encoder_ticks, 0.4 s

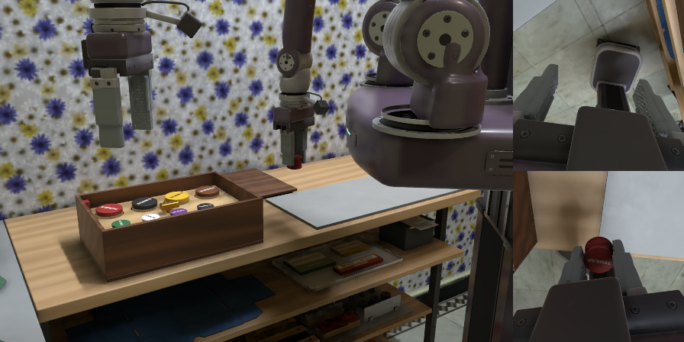R joints 32 6 60 108 -7 6 8, 263 -319 156, -1 -1 -100, -55 -84 1, 34. L joints 4 25 0 110 0 46 -4, 442 216 339, 0 0 -100, 0 -100 0, 94. Torso joints 790. Camera 176 853 484, 14 -95 -29, -99 -14 -1
2413,2113,2729,3277,1972,2121,2137,34,2094,2330,2044,3300,2046,2567,2004,94,790

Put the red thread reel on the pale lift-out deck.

2156,2176,2671,3186,2049,2207,2103,21,2094,2329,2044,3300,2047,2567,2002,94,789
